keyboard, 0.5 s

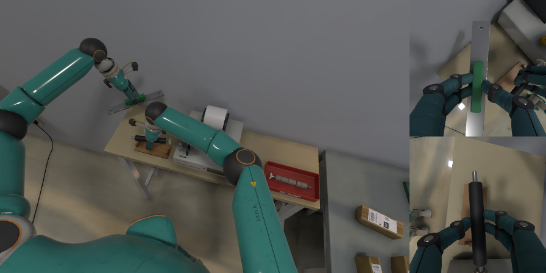R -186 720 454, -27 94 21, 11 -18 98, 15, tips 0 -17 144, 12 16 146, -12 15 146. L -247 617 577, 25 96 14, 50 0 -86, 9, tips 0 13 145, 12 -14 146, -12 -14 146. Base. Camera 1586, 3 84 55, 100 -4 0

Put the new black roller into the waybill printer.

R> d43 r52 s17 k5 q48 l2 x15 L> x9
